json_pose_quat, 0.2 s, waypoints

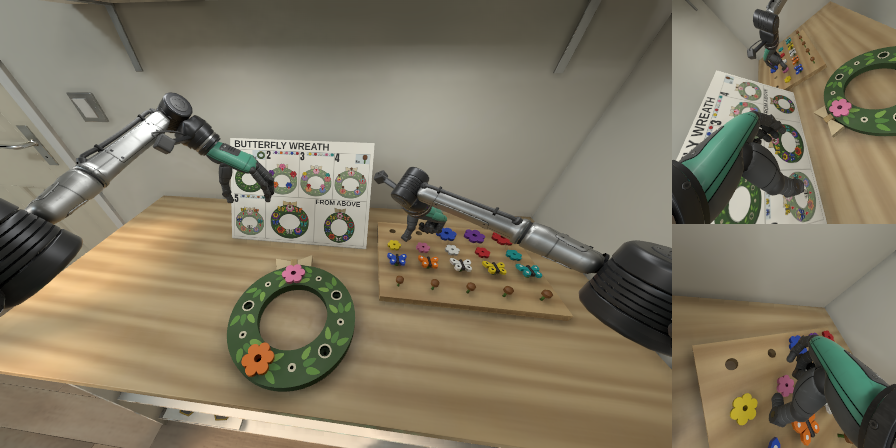R 631 -196 57, 1 1 -100, 60 -80 0, 34, tips 16 13 111, 15 81 112, 6 43 74, -10 40 66, -22 39 60. L 620 251 177, 0 0 -100, -14 99 0, 78, tips 15 0 124, 21 -93 125, 4 -93 125, -12 -93 122, -27 -91 108. Base. Head 3 32. Camera 147 5 481, 78 4 -63, 5 -100 -1
{"right": {"position": [0.631, -0.196, 0.057], "rotation": [0.002, -0.948, -0.319, -0.004], "gripper": 0.034, "thumb": [0.016, 0.013, 0.111], "index": [0.015, 0.081, 0.112], "middle": [0.006, 0.043, 0.074], "ring": [-0.010, 0.040, 0.066], "little": [-0.022, 0.039, 0.060]}, "left": {"position": [0.620, 0.251, 0.177], "rotation": [0.002, -0.072, 0.997, 0.000], "gripper": 0.078, "thumb": [0.015, 0.000, 0.124], "index": [0.021, -0.093, 0.125], "middle": [0.004, -0.093, 0.125], "ring": [-0.012, -0.093, 0.122], "little": [-0.027, -0.091, 0.108]}, "base": [0.000, 0.000, 0.000], "head": [0.050, 0.550]}

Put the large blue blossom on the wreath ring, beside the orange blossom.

{"right": {"position": [0.650, -0.246, 0.057], "rotation": [0.002, -0.968, -0.252, -0.004], "thumb": [0.015, 0.013, 0.111], "index": [0.015, 0.081, 0.111], "middle": [0.006, 0.043, 0.073], "ring": [-0.010, 0.040, 0.065], "little": [-0.021, 0.039, 0.059]}, "left": {"position": [0.620, 0.251, 0.178], "little": [-0.027, -0.095, 0.107]}}
